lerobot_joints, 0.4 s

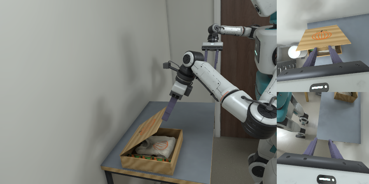R joints 94 82 -80 116 -65 84 -56, 382 -284 242, 7 43 -90, 100 1 8, 50. L joints 46 62 -28 119 -117 97 41, 496 346 212, 46 3 -89, 5 -100 0, 50. Torso joints 376. Base. Camera 244 1075 609, 43 -84 -34, -90 -40 -14
{"right_j1.pos": 94.2, "right_j2.pos": 81.9, "right_j3.pos": -80.3, "right_j4.pos": 115.8, "right_j5.pos": -64.9, "right_j6.pos": 84.2, "right_j7.pos": -56.0, "right_grip.pos": 39, "left_j1.pos": 45.6, "left_j2.pos": 62.4, "left_j3.pos": -27.9, "left_j4.pos": 119.0, "left_j5.pos": -117.5, "left_j6.pos": 97.3, "left_j7.pos": 41.2, "left_grip.pos": 39, "t1.pos": 376.2, "forward.pos": 0.0, "left.pos": 0.0, "turn_left.pos": 0.0}

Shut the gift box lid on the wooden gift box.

{"right_j1.pos": 94.2, "right_j2.pos": 81.8, "right_j3.pos": -80.3, "right_j4.pos": 115.8, "right_j5.pos": -64.9, "right_j6.pos": 84.2, "right_j7.pos": -56.0, "right_grip.pos": 39, "left_j1.pos": 39.1, "left_j2.pos": 66.2, "left_j3.pos": -26.9, "left_j4.pos": 123.2, "left_j5.pos": -118.5, "left_j6.pos": 92.2, "left_j7.pos": 43.6, "left_grip.pos": 37, "t1.pos": 376.2, "forward.pos": 0.1, "left.pos": 0.0, "turn_left.pos": 0.0}
